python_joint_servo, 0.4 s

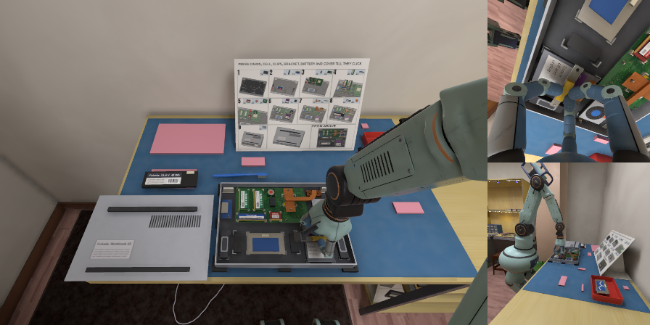R joints -3 8 140 -3 22 6, 283 13 38, 1 -1 -100, 100 -1 1, 7, tips 0 -18 133, 6 5 132, -6 5 133. Torso joints 230. Base. Head 0 52. Camera 50 210 648, 62 0 -79, 0 -100 0
arm.servo_j([-0.050, 0.143, 2.443, -0.052, 0.381, 0.108])
arm.gripper.move(0.007)
arm.move_thumb(0.000, -0.018, 0.133)
arm.move_index(0.006, 0.005, 0.132)
arm.move_middle(-0.006, 0.005, 0.133)
torso.move(0.230)
base.move(0.000, 0.000, 0.000)
head.move(-0.001, 0.908)

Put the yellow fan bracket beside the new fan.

arm.servo_j([0.038, 0.257, 2.212, 0.009, 0.521, -0.033])
arm.gripper.move(0.000)
arm.move_thumb(0.000, -0.010, 0.128)
arm.move_index(-0.003, -0.002, 0.124)
arm.move_middle(0.004, -0.002, 0.124)
